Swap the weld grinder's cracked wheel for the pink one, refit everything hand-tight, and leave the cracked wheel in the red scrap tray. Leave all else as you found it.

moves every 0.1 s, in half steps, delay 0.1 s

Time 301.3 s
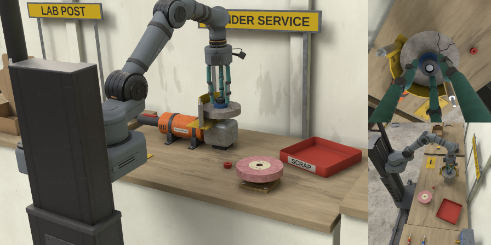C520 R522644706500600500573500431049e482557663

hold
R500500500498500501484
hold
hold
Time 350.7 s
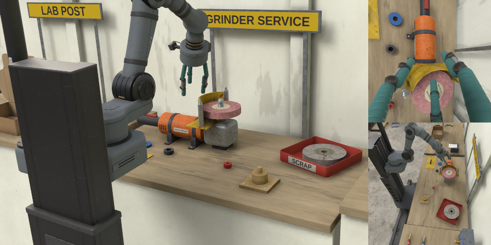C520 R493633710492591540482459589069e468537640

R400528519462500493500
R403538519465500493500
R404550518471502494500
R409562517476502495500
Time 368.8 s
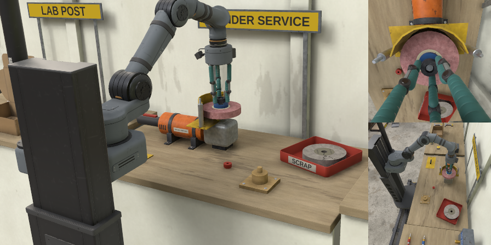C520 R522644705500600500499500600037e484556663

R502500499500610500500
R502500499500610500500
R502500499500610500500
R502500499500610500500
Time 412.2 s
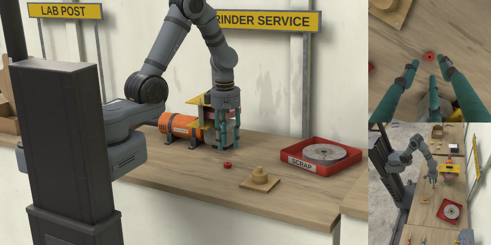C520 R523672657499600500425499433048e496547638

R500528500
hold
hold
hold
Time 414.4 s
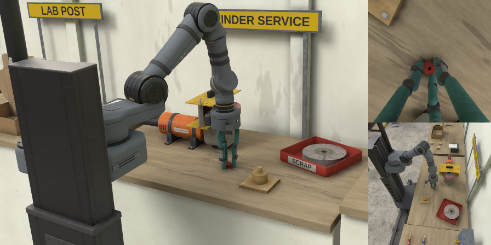C520 R523689657500600500430500428028e507559646

R499440498500490500500
R499420498501480502500
R500414500500468503500
R500412500498462501500
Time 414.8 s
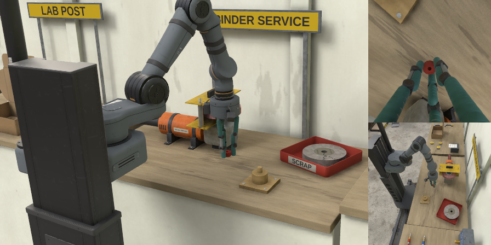C520 R523676657500600501439501421028e501551641

R498410501500462500500
R498408501500462500500
R500410500498460501500
R500414503498460501500
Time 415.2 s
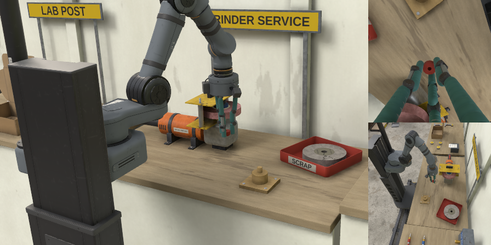C520 R523659657501600501460501408028e490542632

R496418508498462501500
R491426514498462501500
R485434521500462500500
R482444530500462500500e476494501
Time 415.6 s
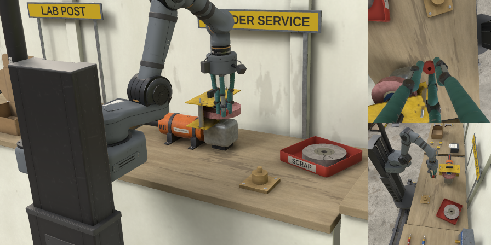C520 R521639659500600500492500400028e483537625

R478454538500462500500e479496513
R471464548498462501500
R464476556500462500500
R458488565500462500500
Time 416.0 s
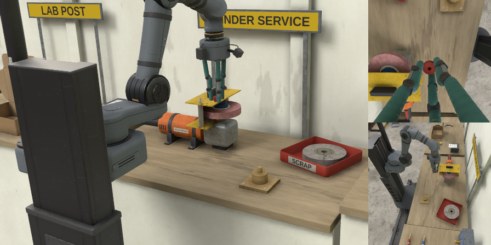C520 R516630668500600500520500402028e478536627

R456494572500462500500
R452500577500462500500
R454506573501462502500e503514535
R467514554503468500500e519518519
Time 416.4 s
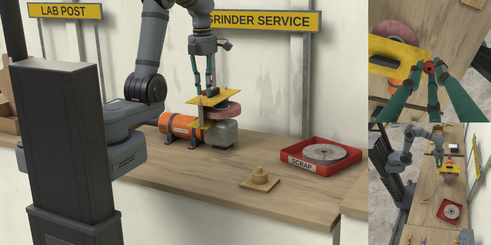C520 R506629684500600499547499412028e476538635

R482518530503476500500e524516505
R493514510e516510498
R497504502501496502500
hold
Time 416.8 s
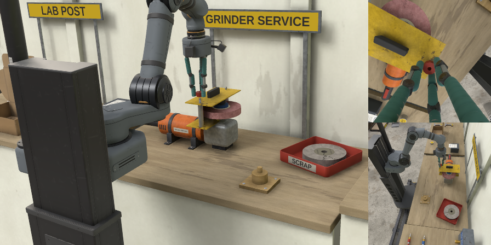C520 R503632690500600500559500420028e479541638

hold
R502502499
R502504499
R502508499
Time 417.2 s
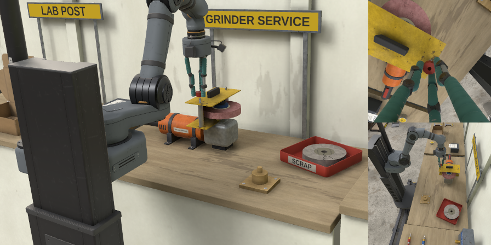C520 R502632690500600500560500420028e479541638

R500510500
R500510500
R500510500
R500510500
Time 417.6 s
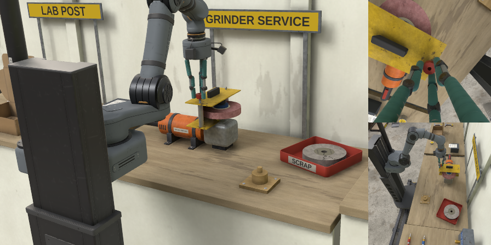C520 R502634690500600500560500420028e479541639

R500510500
R500510500
R500508500
R500508500
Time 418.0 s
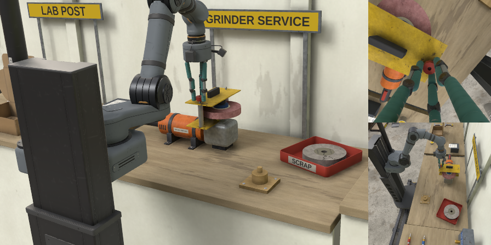C520 R502636690500600500560500420028e480542639

hold
hold
R500502500500546500500
R500502500500592500500
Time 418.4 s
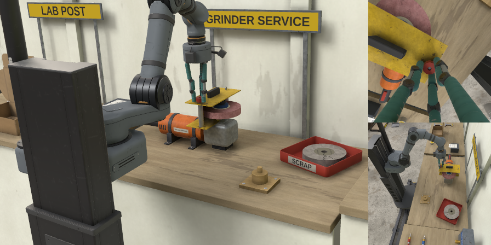C520 R502637690500600500557500418028e480542639

R500502500501610502500
R500502500501610502500
R500502500500610500500
R500502500498612501500
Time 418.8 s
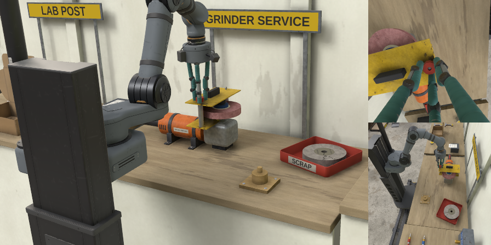C520 R502637690500600500480500402028e479541640

R500502500500610503500
R500502500501610502500
R500502500501610502500
R500502500501610502500
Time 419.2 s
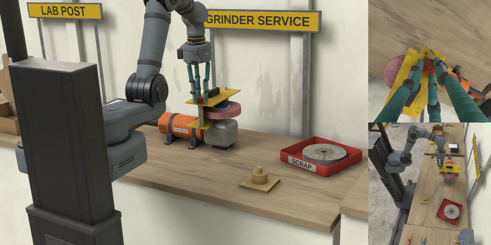C520 R502637690500600500415500448028e477541641

R500502500501612502500
R500502500501612502500
R502502499501610502500
R502500499501610502500
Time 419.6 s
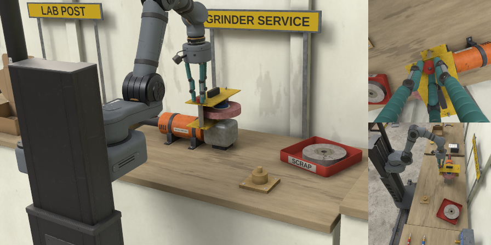C520 R502637690500600500402500518028e475540642

R502500499501610502500
R500502500501612502500
R500500500500610500500
R500500500498610501500
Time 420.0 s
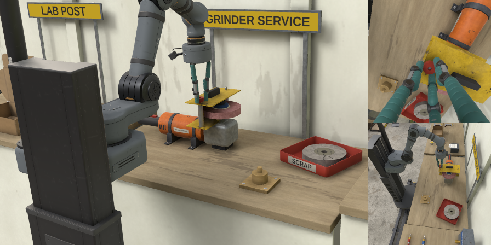C520 R502637690500600500455500589028e473540644

R502500499501610502500
R502500499501610502500
R502500499500610500500
R502500499500610500500
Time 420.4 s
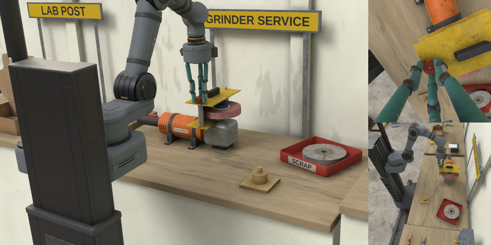C520 R502637690500600500534500594028e471540645

R502500499500610500500
R502500499500610500500
R502500499501610502500
R502500499501610502500
